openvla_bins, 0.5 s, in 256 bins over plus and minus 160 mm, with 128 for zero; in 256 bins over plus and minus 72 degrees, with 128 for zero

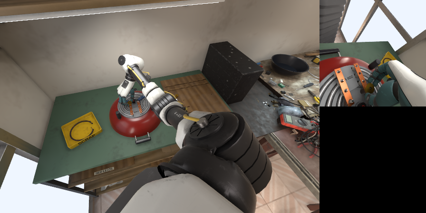R -179 -27 778, 0 63 78, -63 60 -49, 22, tips 15 28 124, 24 65 125, 6 65 125, -10 40 66, -21 39 60. Base. Head -51 51. Camera 732, 0 -63 -78

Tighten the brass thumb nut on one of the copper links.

129 128 128 128 133 135 10 129 135 126 127 126 128 128 126 127 128 129 127 128 128 126 128 128 128 128 128
